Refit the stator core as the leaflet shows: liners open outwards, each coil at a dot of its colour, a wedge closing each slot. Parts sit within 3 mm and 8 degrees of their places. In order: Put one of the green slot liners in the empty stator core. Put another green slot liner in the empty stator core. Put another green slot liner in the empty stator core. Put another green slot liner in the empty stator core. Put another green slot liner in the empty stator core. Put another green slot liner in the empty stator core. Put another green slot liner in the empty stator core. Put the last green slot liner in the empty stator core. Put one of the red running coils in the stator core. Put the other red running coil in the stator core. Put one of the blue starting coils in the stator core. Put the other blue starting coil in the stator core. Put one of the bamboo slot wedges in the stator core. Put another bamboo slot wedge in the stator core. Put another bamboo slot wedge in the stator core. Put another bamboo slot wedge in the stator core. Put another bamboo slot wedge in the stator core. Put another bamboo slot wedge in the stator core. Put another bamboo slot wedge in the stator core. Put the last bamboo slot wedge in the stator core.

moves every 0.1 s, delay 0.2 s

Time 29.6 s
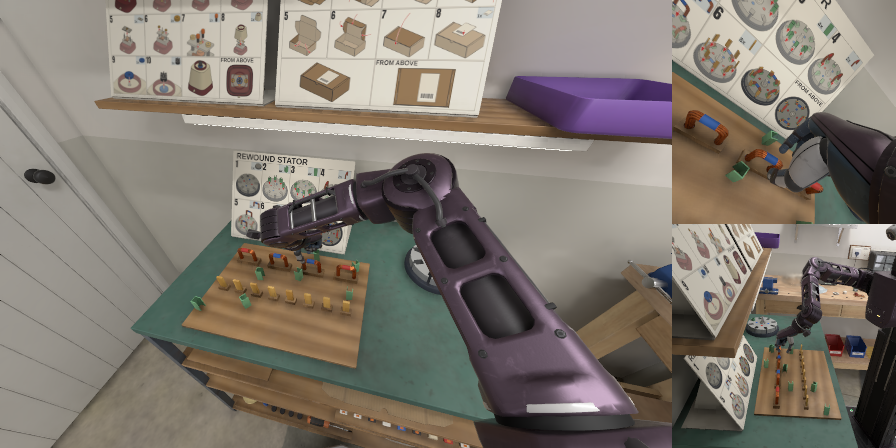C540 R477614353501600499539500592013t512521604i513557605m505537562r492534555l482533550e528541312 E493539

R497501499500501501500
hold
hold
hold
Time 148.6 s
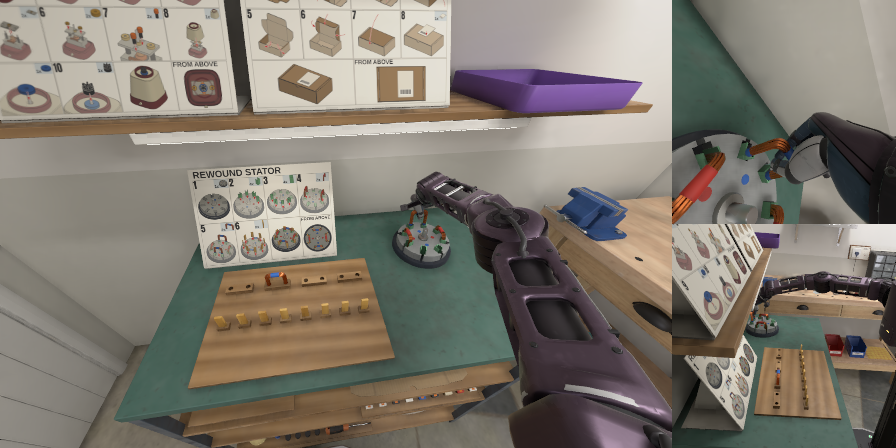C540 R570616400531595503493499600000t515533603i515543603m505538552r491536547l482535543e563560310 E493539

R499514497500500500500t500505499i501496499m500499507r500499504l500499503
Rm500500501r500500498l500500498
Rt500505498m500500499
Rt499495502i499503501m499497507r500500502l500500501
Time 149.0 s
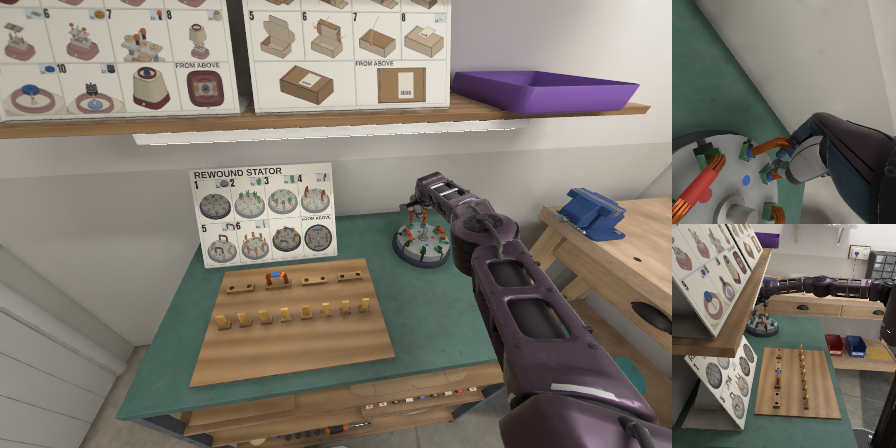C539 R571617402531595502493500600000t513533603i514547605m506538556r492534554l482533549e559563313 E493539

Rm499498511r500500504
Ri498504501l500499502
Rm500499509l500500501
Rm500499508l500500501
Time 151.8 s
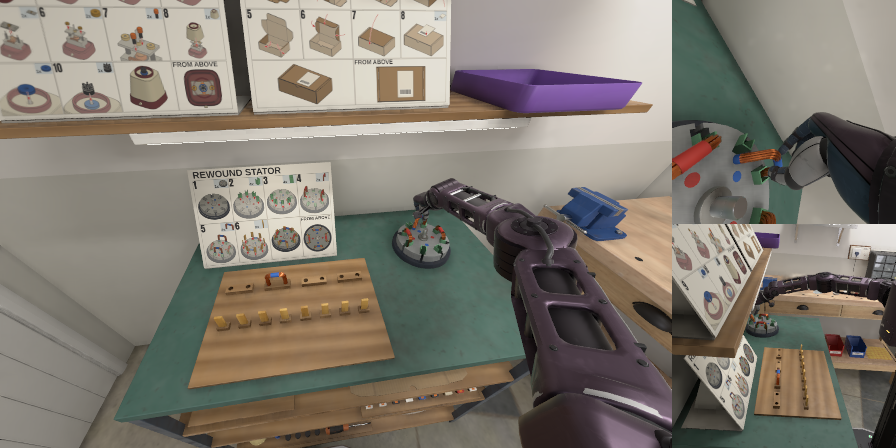C540 R573616401528594518474490596009t513524604i513555605m505537563r492534556l482533549e572561307 E493539

hold
Rt500498500i500502500
Rt500497500i500503500
hold
R499495498
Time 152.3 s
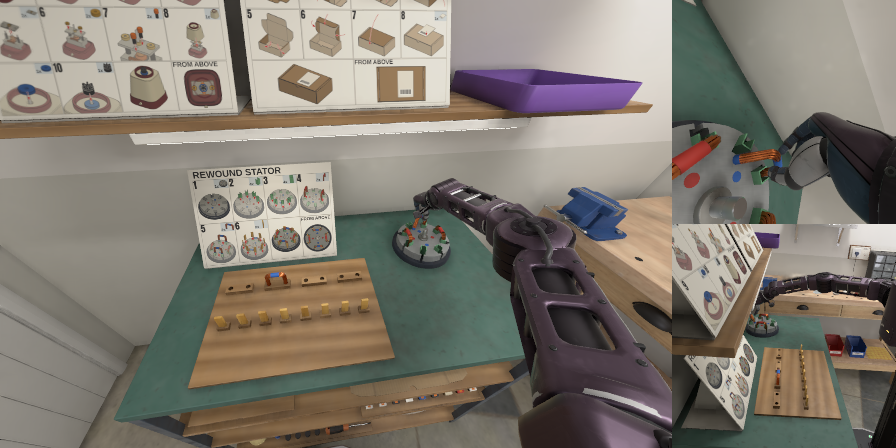C540 R573616402528595517474490596010t513523604i513555605m505537563r492534556l482533549e572561307 E493539

R499490498
R499483498
R499478499
R499481499
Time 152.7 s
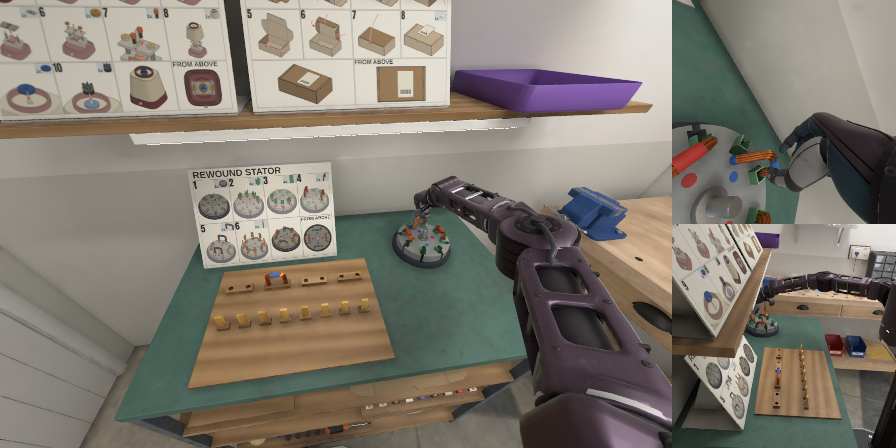C540 R573614401528594517474490596013t512521604i513557605m505537563r492534556l482533549e572560307 E493539

hold
hold
hold
B500499501
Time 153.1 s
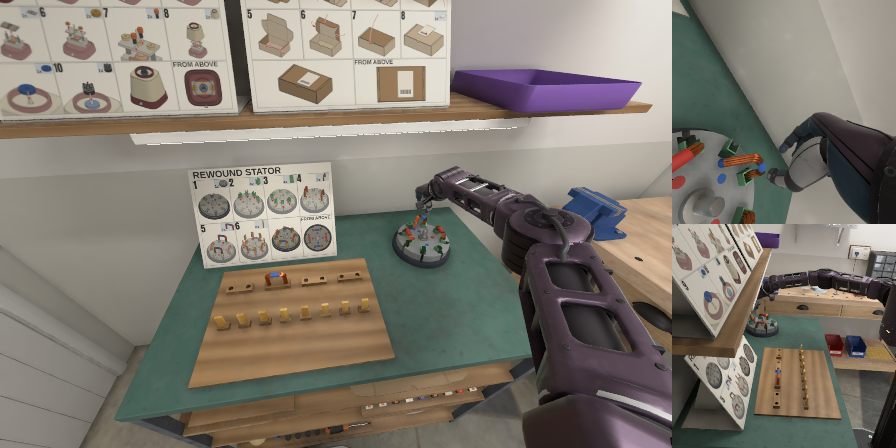C540 R573608401528594517474490596013t512521604i513557605m505537563r492534556l482533549e573557306 E493539

B499494505
B497484513
B496473521
B495464529
R502500499 B493457536
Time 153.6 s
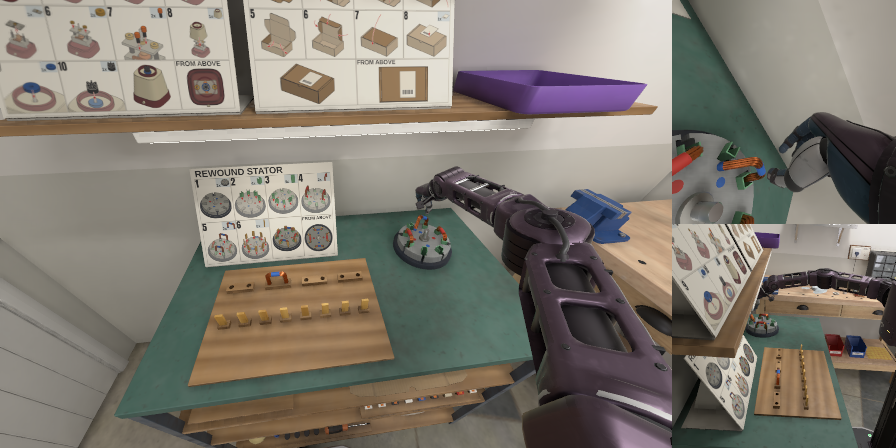C540 R573608401528594517474490596013t512521604i513557605m505537563r492534556l482533549e575557306 E493539

B492451541
B492446544
B493445544
B493446544
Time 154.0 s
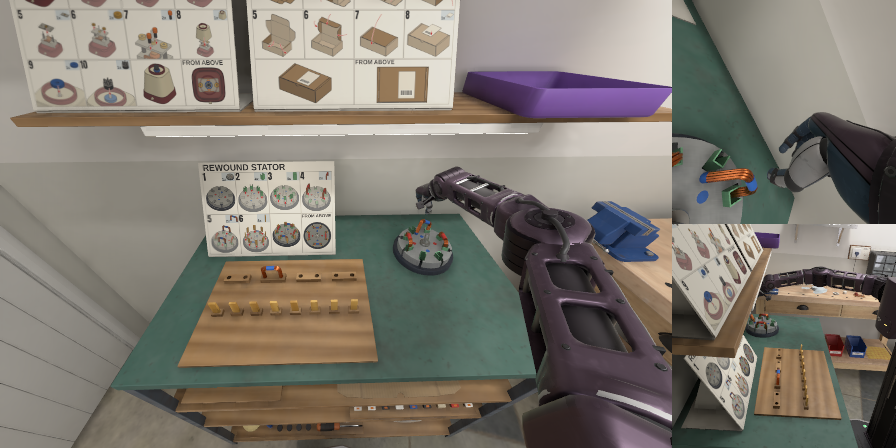C540 R573608401528594517474490596013t512521604i513557605m505537563r492534556l482533549e574557306 E493539

B493449542
B493454538
B494460533
B495468526
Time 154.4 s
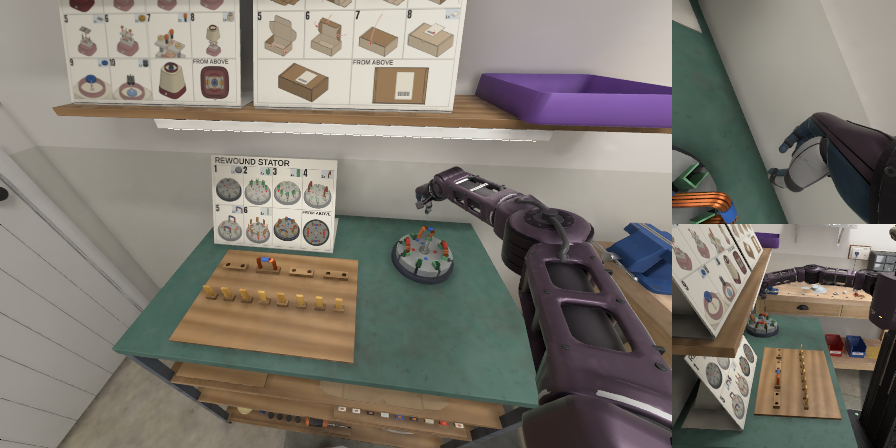C540 R572608401528595517474490596013t512521604i513557605m505537563r492534556l482533549e573557306 E493539

B496478518
B498489510
hold
hold
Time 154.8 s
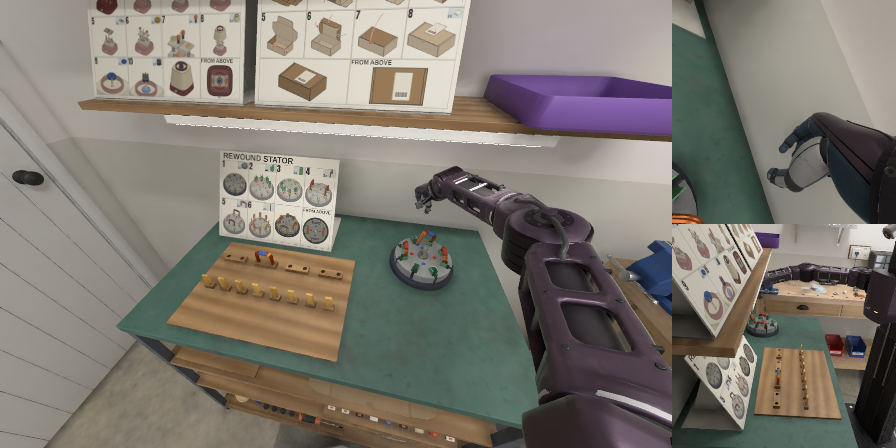C540 R572608402528595517474490596013t512521604i513557605m505537563r492534556l482533549e572557306 E493539

hold
hold
hold
hold
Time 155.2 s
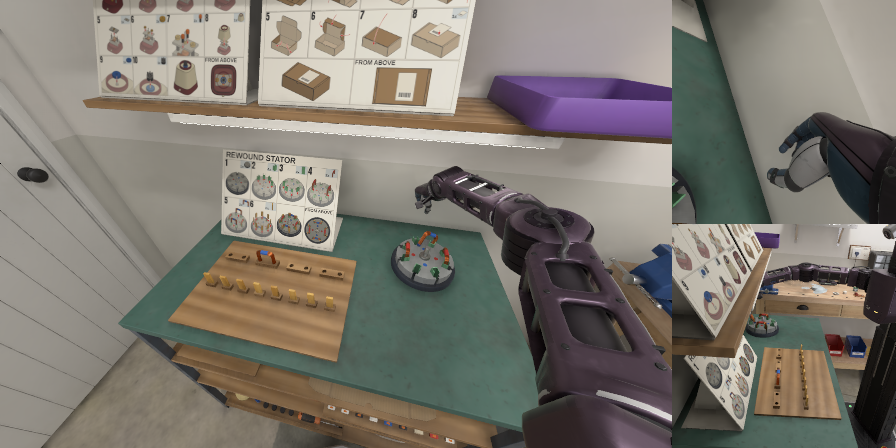C540 R573608401528594517474490596013t512521604i513557605m505537563r492534556l482533549e574557306 E493539

hold
R500498493497501503500
R501498487494502507500
R503498481492502511500
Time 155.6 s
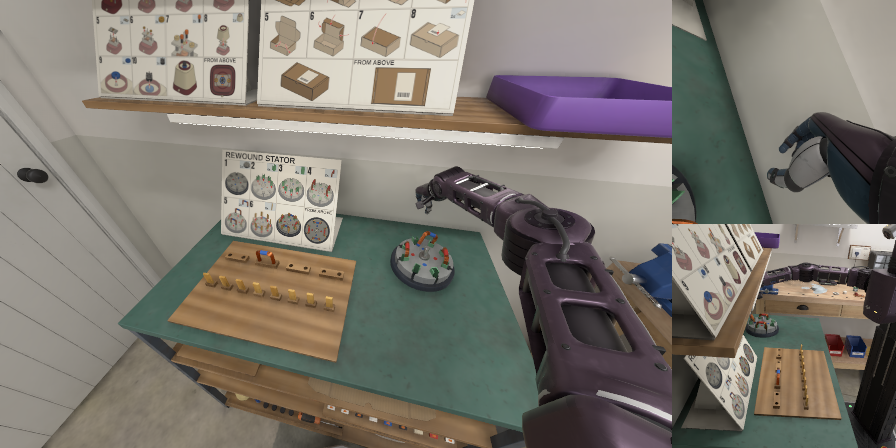C540 R573608401528594517474490596013t512521604i513557605m505537563r492534556l482533549e573557306 E493539

R504498478490502513500
R504498476489502514500
R503498475489502514500
R503498475489501514500
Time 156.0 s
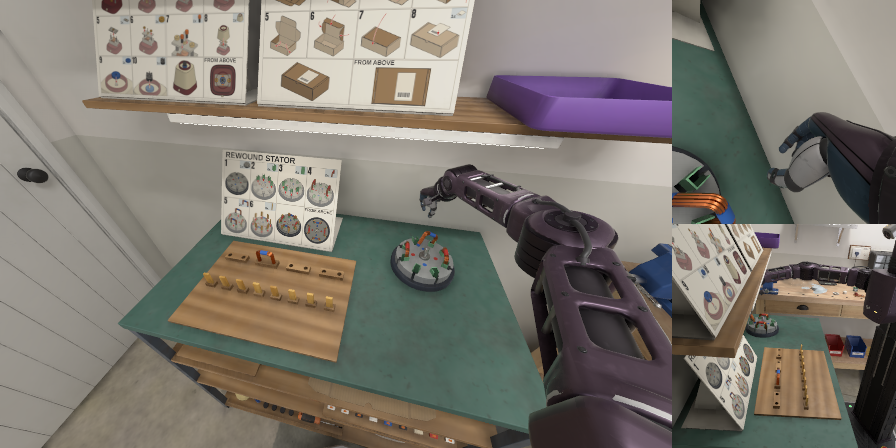C540 R574608395515599506478497597013t513521604i513557605m505537563r492534556l482533549e578556304 E493539

R503498477489500514500
R502499481490500511500
R502500485493500509500
R500499491496500505500
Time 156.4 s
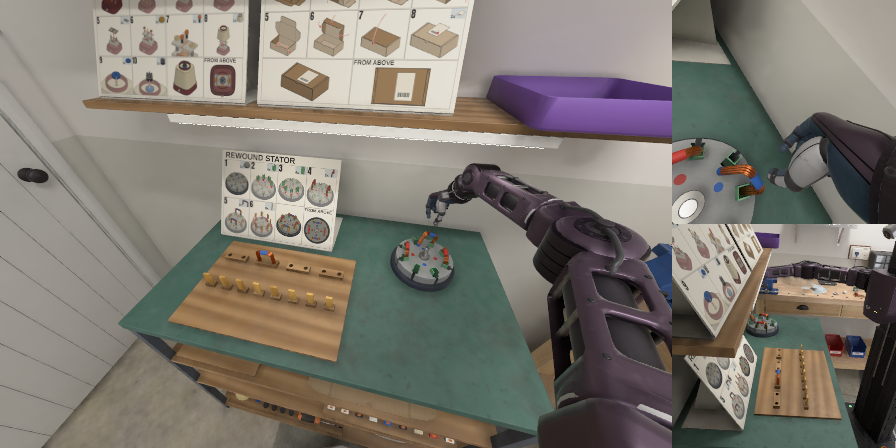C540 R575608385496600491479508597013t513521604i513557605m505537563r492534556l482533549e583557300 E493539

hold
hold
hold
hold
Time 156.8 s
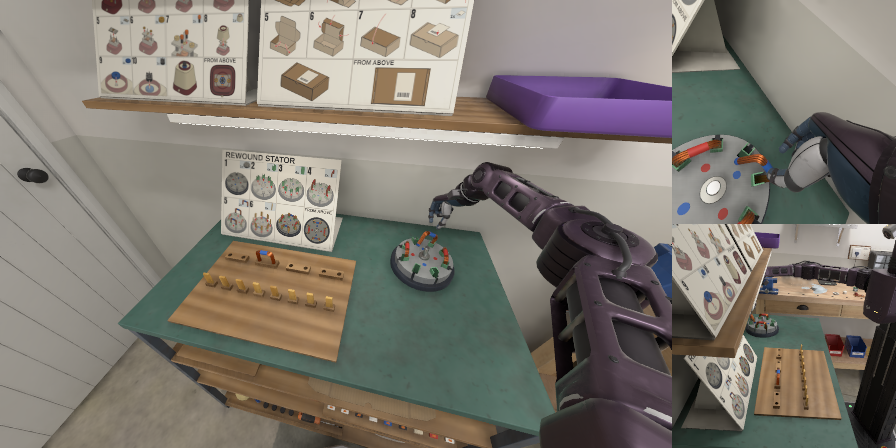C540 R575608381487598484478513597013t513521604i513557605m505537563r492534556l482533549e584558299 E493539

R500509499498500502500
R500519499497500504500
R500523499497499504500
R499518499
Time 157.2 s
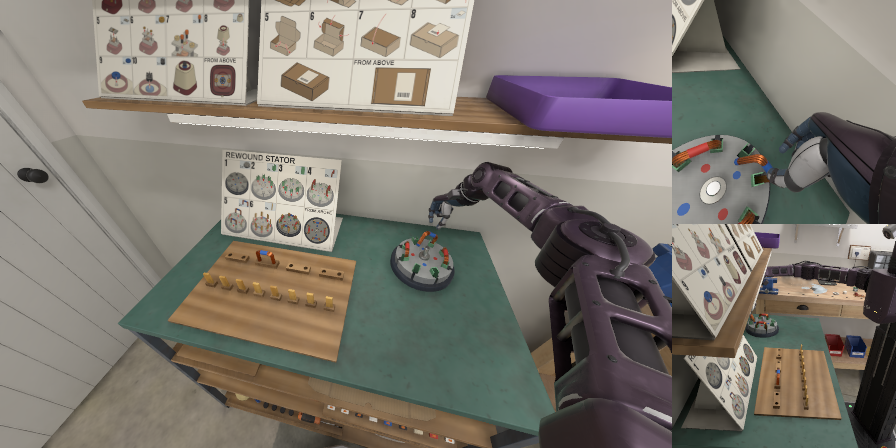C540 R575609381486598484478513597013t513521604i513557605m505537563r492534556l482533549e583558300 E493539

R499513499
R499509498
R500505498
hold
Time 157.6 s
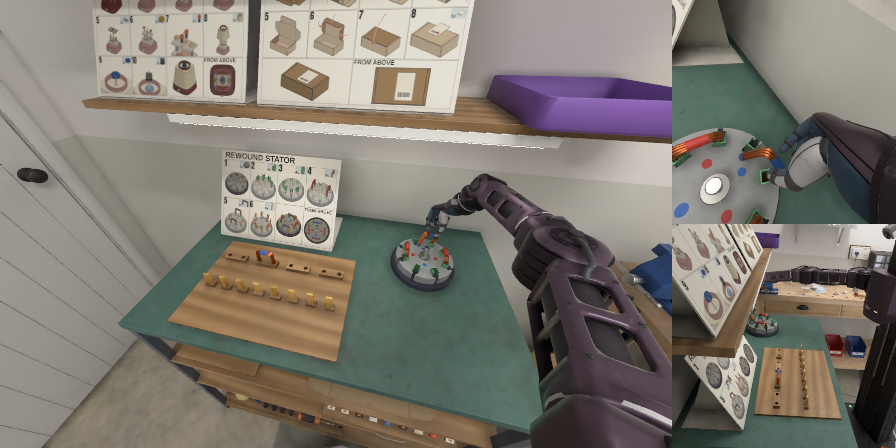C540 R575617381483597481477515596013t513521604i513557605m505537563r492534556l482533549e579563302 E493539

R499500499
hold
hold
hold
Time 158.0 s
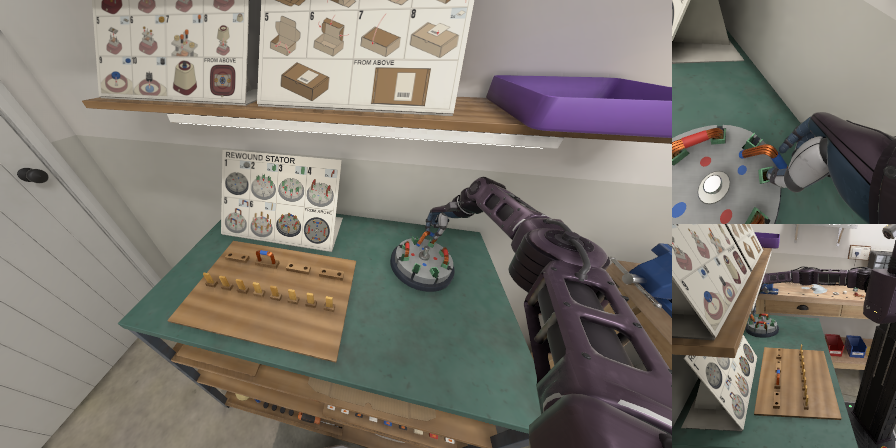C540 R575618381483597481477515596013t513521604i513557605m505537563r492534556l482533549e579564303 E493539

Rt500505500i500491500
hold
Ri500496500
Rt500504500i500497500
hold
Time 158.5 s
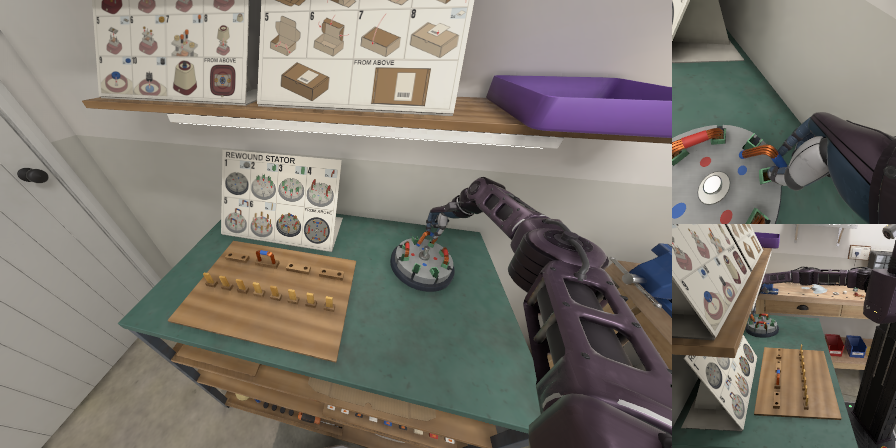C540 R575619381483597481477515596007t513524604i513551605m505536563r492534556l482533549e579564303 E493539

Rt500504500
Rt500502499i500497499r500500499
Rt500507498i501492497m500500498r500500498l501501499
R499498499t501508497i502491496m500500497r500500497l501501498
R500497499t501509497i502491497
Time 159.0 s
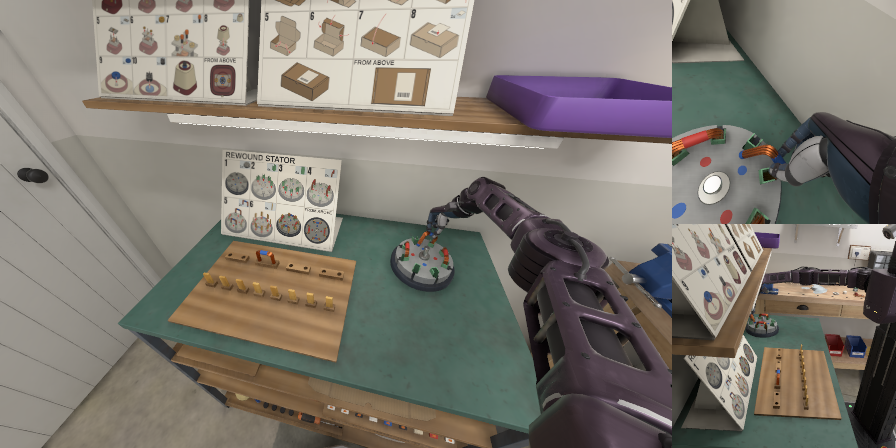C540 R575618381483597481477515596003t513527605i513550606m505536563r492534556l482533549e579564303 E493539

R501495500i501492498m500500497r500500498l500500498
R501494501r500500498l500500498
R501493501t501508498m500500497r500500498
R502493501
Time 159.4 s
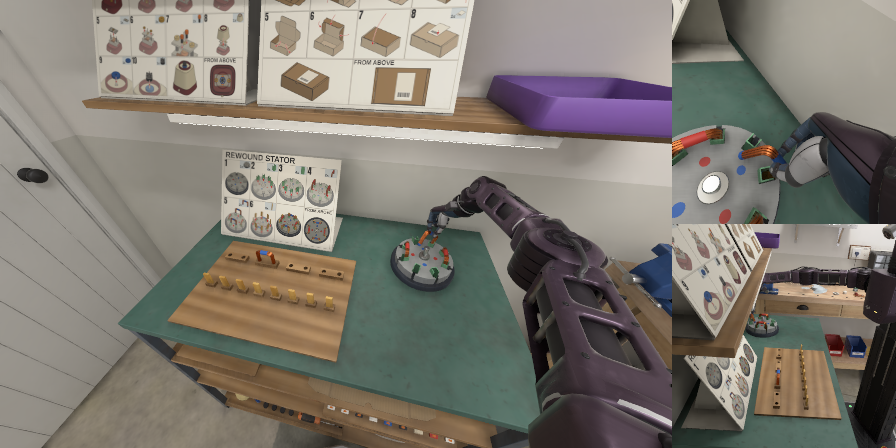C540 R576618381483597481477515596002t513528604i514548605m505537559r492534553l482533547e578564303 E493539

R502491501501502498500m500500497r500500498l500500498
R499490499502504495500
R496490496504506492500e529484482
R493491493505507490500m500500498r500501498l500501499
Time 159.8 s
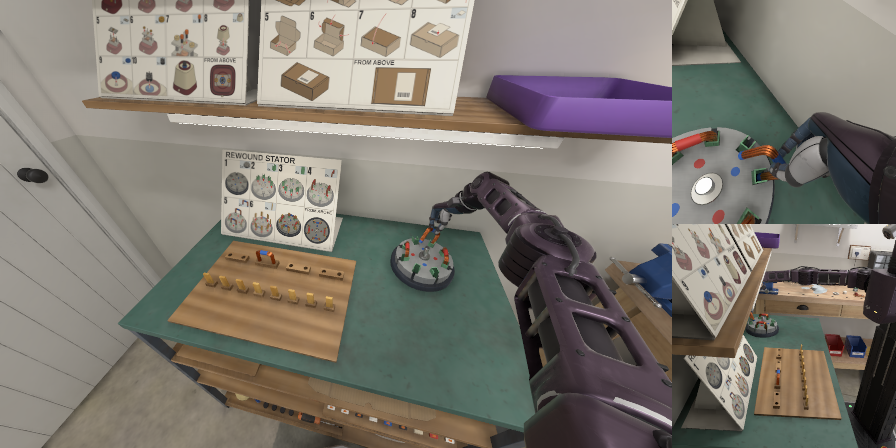C540 R577615383484597481478515596002t513528604i513548605m505537556r492534551l482534545e576563304 E493539

R491491493506509488500
R491491494507510487500
R490492495507510487500m500501499r499501499l500501499
R491493495507510487500
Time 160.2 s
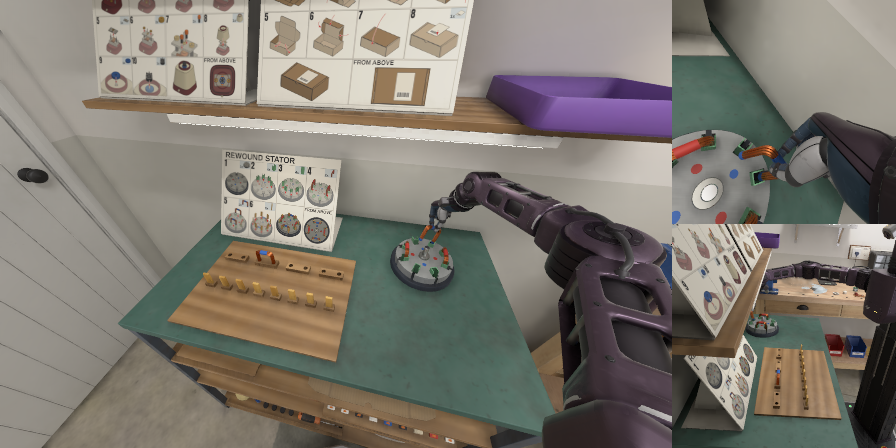C540 R575612381496599488489511599002t513528604i513548605m505537554r492535548l482534544e586556298 E493539

R491493495507510487500
R491494495507510486500
R491495496506510487500
R492496497506510487500e490493507
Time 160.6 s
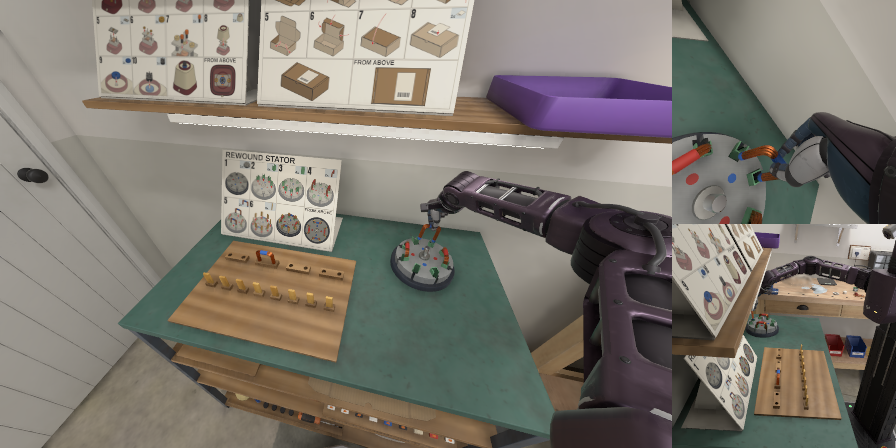C540 R573609380514599498505502600002t513528604i513548605m505538553r491536547l482535543e589550296 E493539

R493498498506509489500
R494498498505507491500
R495499498503504494500
R497499498502502497500
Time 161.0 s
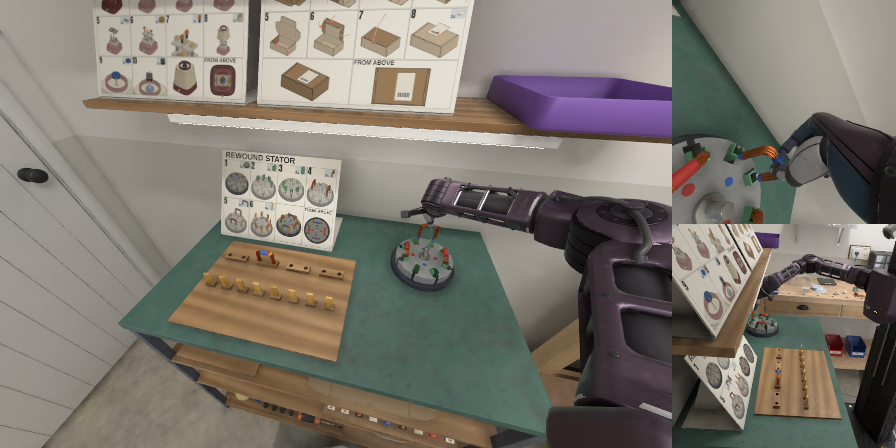C540 R570608379531595503517491598003t513528604i513548605m505538553r491536547l482535543e585548298 E493539

hold
hold
hold
hold
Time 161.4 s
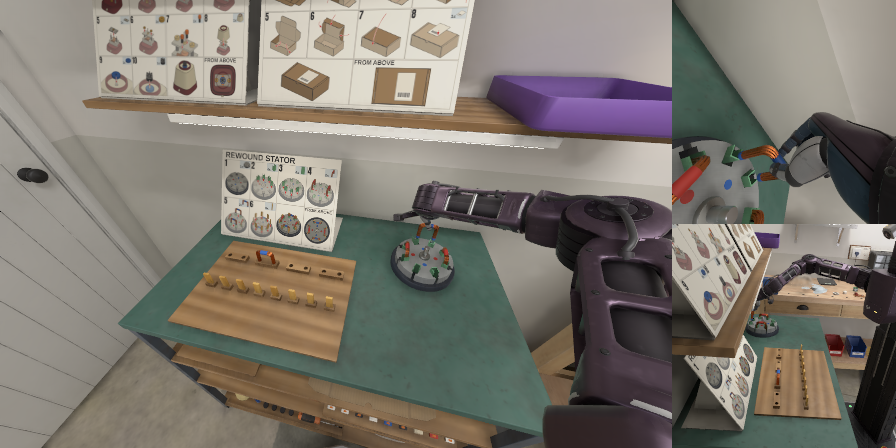C540 R569608379536593505521487597003t513528604i513548605m505538553r491536547l482535543e584548299 E493539

R499499500500502499500
R500499501501504499500
R500500501501505499500
R499500501501505500500
R499501501501504500500
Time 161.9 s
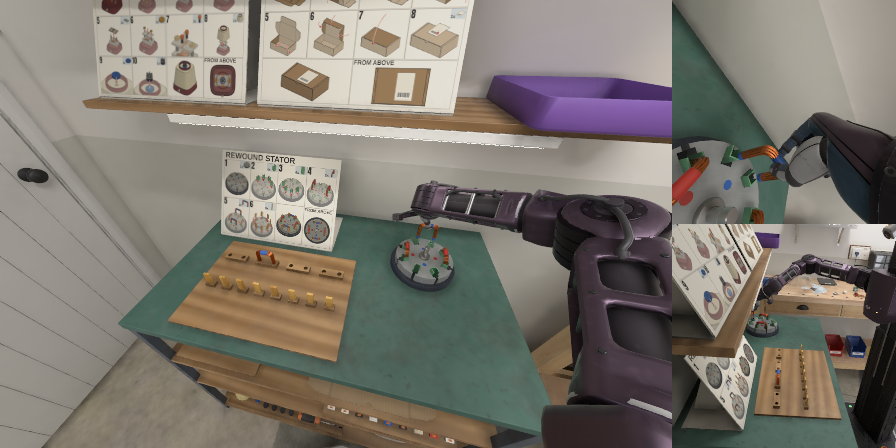C540 R570608379537593504523486596003t513528604i513548605m505538553r491536547l482535543e583548300 E493539

R500502500501504500500
R500503500501503499500
R499503499
R499504499
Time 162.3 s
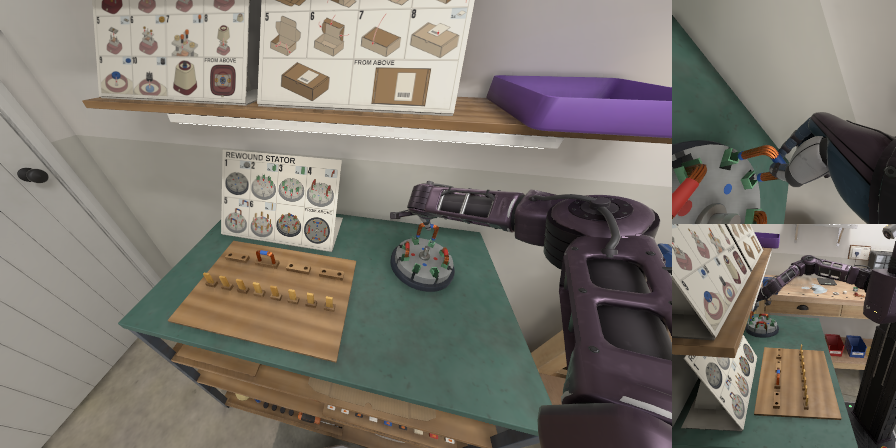C540 R570609380537593503529485594003t513528604i513548605m505538553r491536547l482535543e581549301 E493539

R499506499500500500500
R499508499
R499509498
R499508498499497500500
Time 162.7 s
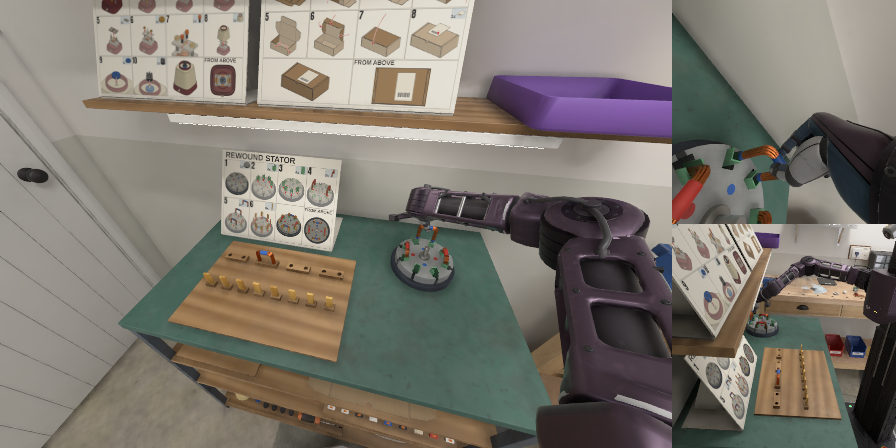C540 R570611380538593503530484594002t513528604i513548605m505538553r491536547l482535543e580550302 E493539

R499508497498495501500
R500508497497494501500
R499508497497495501500
R499507498497496501500
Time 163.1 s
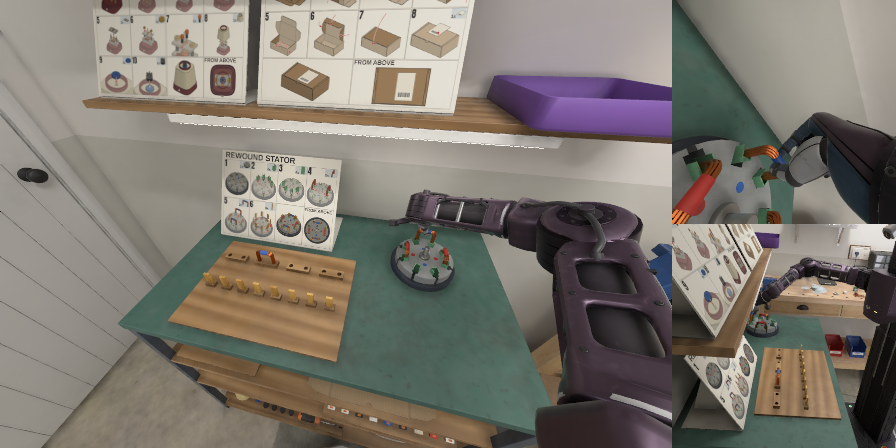C540 R570615380537593503527486595003t513528604i513548605m505538553r491536547l482535543e581552302 E493539

R499506498497498501500
R499504498
R499504498499500501500
R499503499500500500500
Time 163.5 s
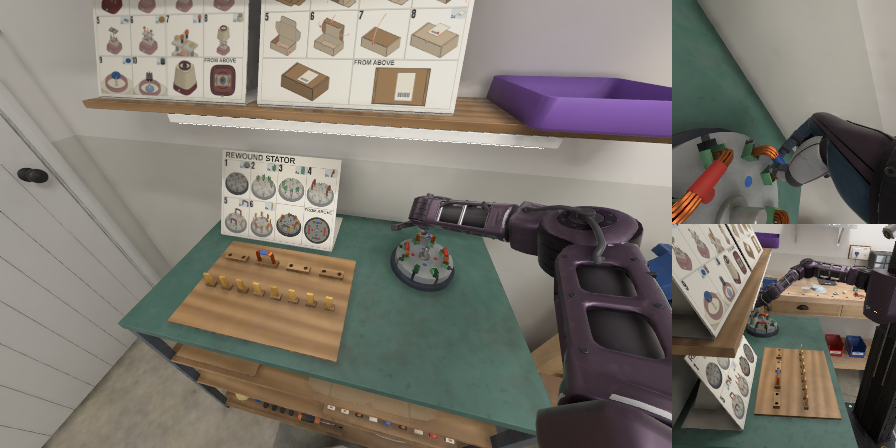C540 R570618379536593501522491597003t513528604i513548605m505538553r491536547l482535543e581553301 E493539

R499503499502500499500e498498501
Re499499501
hold
hold
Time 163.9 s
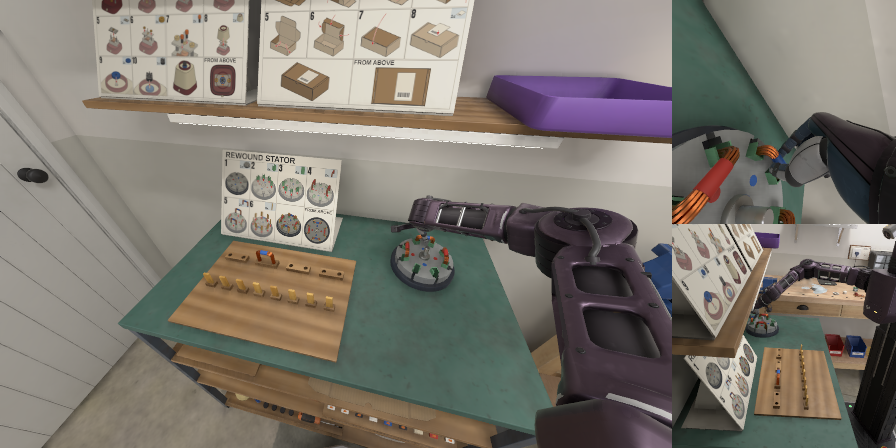C540 R570620379536593501522491597002t513528604i513548605m505538553r491536547l482535543e581554302 E493539

hold
hold
Rt501504499i501496499
Rt500501500i500499500
Rt500498500i500502500
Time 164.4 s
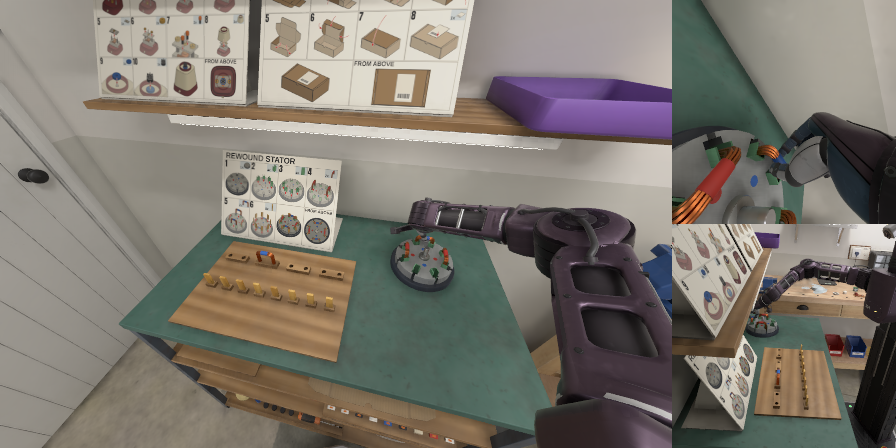C540 R570621379536593502522490597003t513528604i513549606m505538553r491536547l482535543e581554302 E493539

Rt500496500i499504500
Rt500492500i499509499m500500502r500500501l500500501
Rt500494500m500501503r500499504l500498504
Rt500497500i500505500m500500504r500499503l500499503
Rm500499506r501498503l501498504
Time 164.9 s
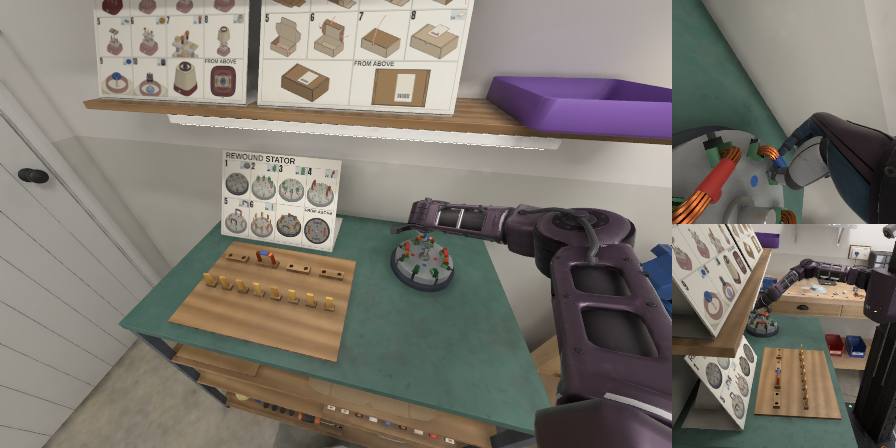C540 R570621379536593502522490597012t513522604i513555605m505538554r491535548l481535543e581554302 E493539

R499496498t500501500m500498504r500498503l500500502
R499489498i500499500m500499503l500500502
R492482498500500501500m500500503r500500502
R480479497500500502500m500500502l501500501
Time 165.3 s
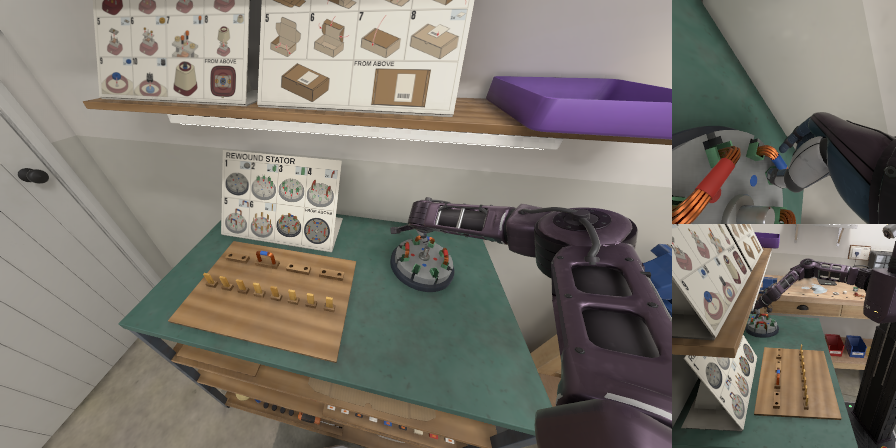C540 R570620379536593502522490597014t513521604i513558605m505537560r492533553l482533548e581554302 E493539

R465481496500500504500m500500502r500500501
R454488494501500506500r500500501l500500501e485492509
R447495493501500506500
R445499493500500506500r500501501
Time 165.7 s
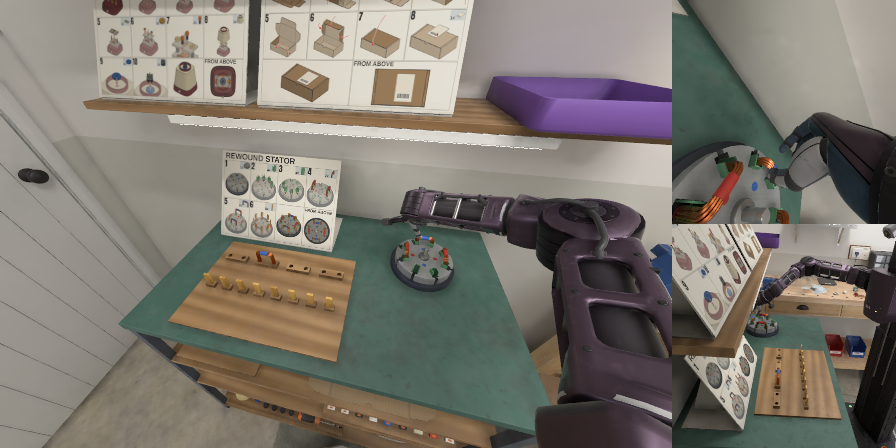C540 R560613378532595502522491597013t513521604i513558605m505536562r492533554l482533549e580551302 E493539

R446499493500500507500l501499501
R446500493500500507500e476501511
R446500493500500507500e473499511
R445500493500500507500e471502511
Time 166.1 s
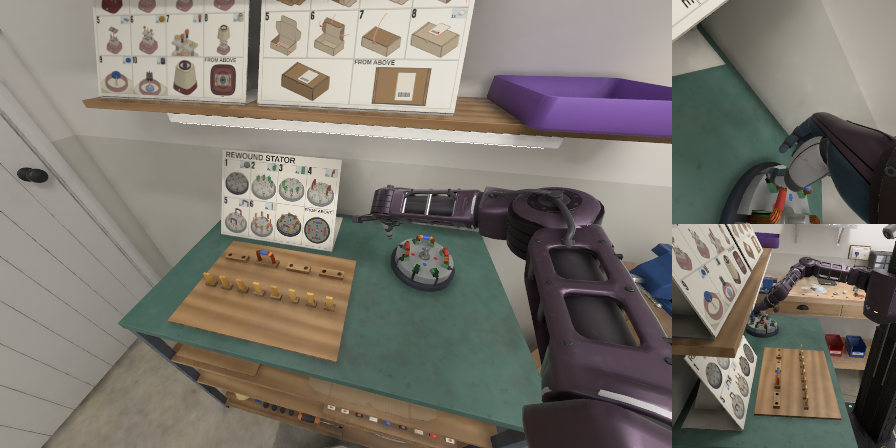C540 R538612376523597502523492597013t513521604i513558605m505536562r492534555l482533550e572549307 E493539

R445500493500500507500e468499510
R446500493501499507500e465493509
R446499493501499507500
R446499493501499507500
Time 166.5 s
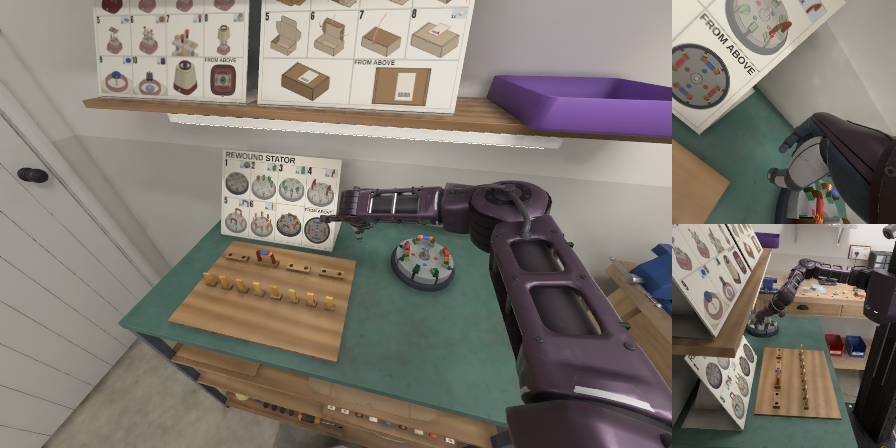C540 R515612373513599502524494597013t513521604i513558605m505536562r492534555l482533550e560549311 E493539

R446500493500500507500
R445500493500500507500
R445500493500499507500e463504501
R445500492501499506500
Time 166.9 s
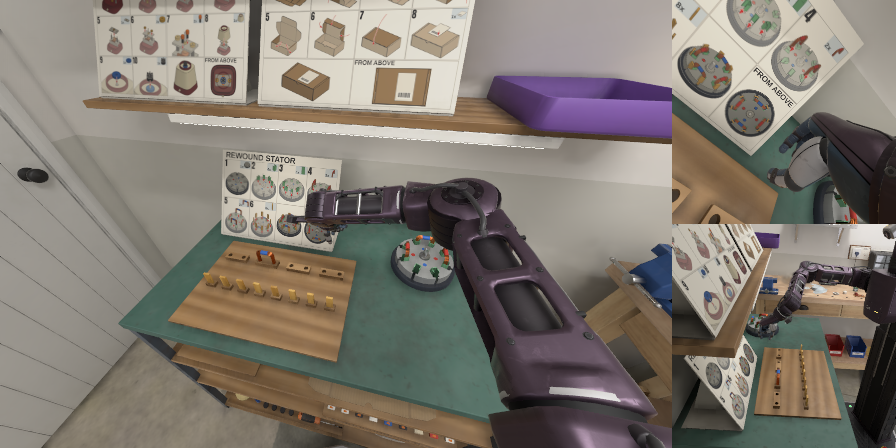C540 R493613371504600503524496597013t513521604i513558605m505536562r492534555l482533550e546550314 E493539

R446500493501499506500
R446500493501499507500
R446500493501499507500e461517494
R447500493501499507500
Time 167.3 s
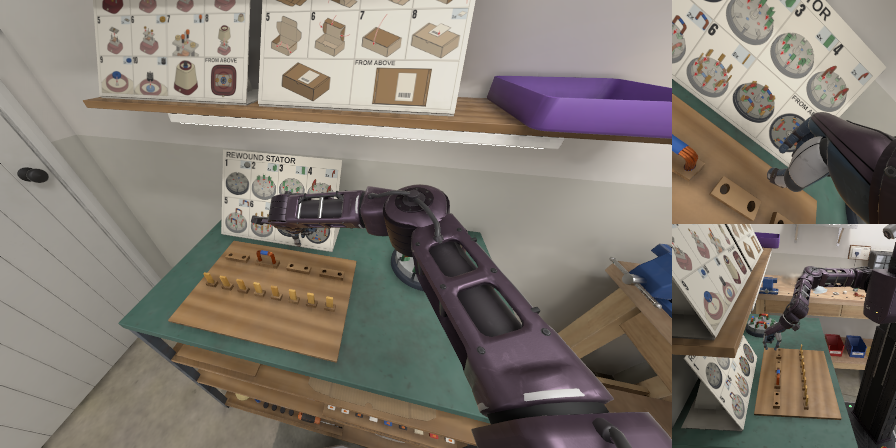C540 R471613369495600503523498597013t513521604i513558605m505536562r492534555l482533550e530553314 E493539

R452500494500500506500e462519487
R461500495500500505500
R475501496501500504500
R489500497
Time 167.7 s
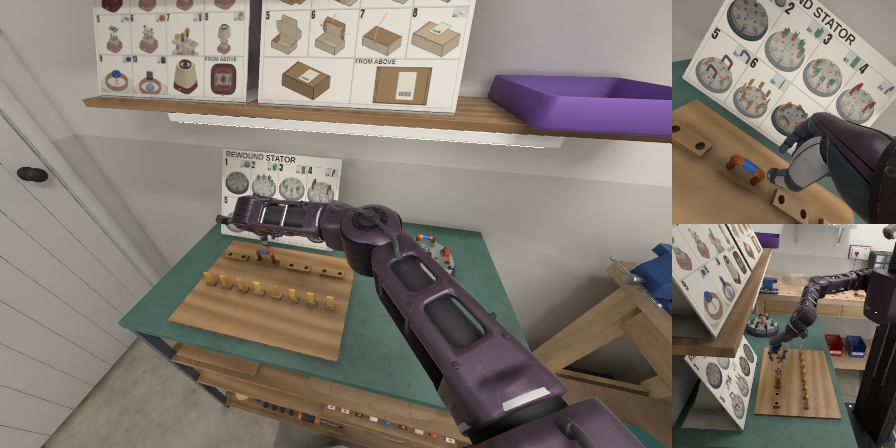C540 R450613366486599503522500597013t513521604i513558605m505536562r492534555l482533550e513559310 E493539

hold
hold
hold
hold
